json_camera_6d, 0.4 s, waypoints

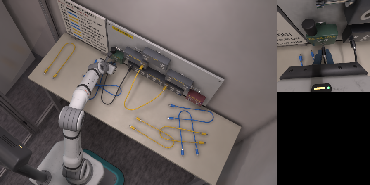R -158 -171 1755, 30 -22 93, 86 49 -17, 13. Base. Camera 2536, 4 -39 -92
{"arm": {"position": [-0.158, -0.171, 1.755], "rotation": [0.413, -0.845, -0.339, 0.858, 0.486, -0.166], "gripper": 0.013}, "base": [0.000, 0.000, 0.000]}

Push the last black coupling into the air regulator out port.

{"arm": {"position": [-0.153, -0.180, 1.758], "rotation": [0.413, -0.845, -0.338, 0.858, 0.486, -0.166], "gripper": 0.000}, "base": [0.000, 0.000, 0.000]}
